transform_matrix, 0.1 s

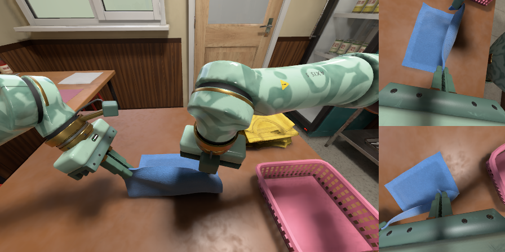R 452 -69 99, 18 -2 -98, -33 -94 -4, 4. L 462 120 99, -7 -48 -87, -100 2 7, 4. Base. Head -6 40. Camera 265 -8 391, 76 -8 -64, -10 -99 0
right matrix: 0.928 -0.327 0.176 0.452 -0.330 -0.944 -0.017 -0.069 0.171 -0.042 -0.984 0.099; gripper: 0.004
left matrix: 0.019 -0.997 -0.073 0.462 -0.876 0.019 -0.482 0.120 0.482 0.073 -0.873 0.099; gripper: 0.004
base: 0.000 0.000 0.000
head: -0.100 0.699

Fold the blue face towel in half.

right matrix: 0.902 -0.392 0.179 0.466 -0.390 -0.919 -0.048 -0.071 0.184 -0.027 -0.983 0.098; gripper: 0.006
left matrix: 0.020 -0.995 -0.093 0.477 -0.877 0.027 -0.480 0.119 0.480 0.091 -0.872 0.100; gripper: 0.001
head: -0.101 0.699
